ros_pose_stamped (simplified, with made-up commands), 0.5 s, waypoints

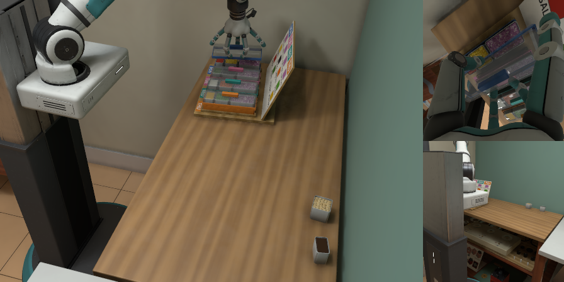R 453 563 140, 0 14 -99, 20 -97 -13, 64, tips 0 -39 147, 104 -33 137, 23 33 147, -23 33 147, -102 -33 138. Base. Camera 810 -951 954, -22 74 -64, 95 30 2
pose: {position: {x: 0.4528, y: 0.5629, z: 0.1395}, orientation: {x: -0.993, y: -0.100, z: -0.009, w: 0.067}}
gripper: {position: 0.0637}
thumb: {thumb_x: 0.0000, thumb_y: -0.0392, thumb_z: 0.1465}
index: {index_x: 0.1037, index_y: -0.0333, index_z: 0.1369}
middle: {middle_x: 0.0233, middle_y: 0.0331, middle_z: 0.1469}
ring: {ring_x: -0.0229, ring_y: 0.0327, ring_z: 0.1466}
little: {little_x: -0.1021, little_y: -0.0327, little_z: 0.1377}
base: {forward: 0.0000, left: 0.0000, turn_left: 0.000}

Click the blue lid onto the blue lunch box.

pose: {position: {x: 0.4522, y: 0.5940, z: 0.1111}, orientation: {x: -0.994, y: -0.076, z: -0.010, w: 0.073}}
gripper: {position: 0.0476}
thumb: {thumb_x: 0.0000, thumb_y: -0.0231, thumb_z: 0.1410}
index: {index_x: 0.0961, index_y: -0.0309, index_z: 0.1414}
middle: {middle_x: 0.0192, middle_y: 0.0172, middle_z: 0.1419}
ring: {ring_x: -0.0190, ring_y: 0.0179, ring_z: 0.1425}
little: {little_x: -0.0946, little_y: -0.0304, little_z: 0.1420}
base: {forward: 0.0000, left: 0.0001, turn_left: 0.000}
